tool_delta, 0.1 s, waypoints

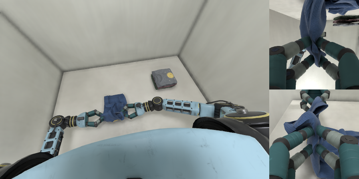R -68 573 155, -95 24 -19, -21 -3 98, 0, tips 17 -6 131, 19 9 132, -19 9 132, -19 -6 132. L -204 572 127, 95 24 20, -19 -3 98, 0, tips 17 6 131, 19 -10 129, -19 -4 131, -19 11 131. Base. Camera 1480, 0 87 50, 100 0 0

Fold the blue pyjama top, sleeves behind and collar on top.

R499511498501499521500t501532477i500455460m500455460r500543460 L501511500501501480499t502467477i500542466m500541461r500456463 B500500500
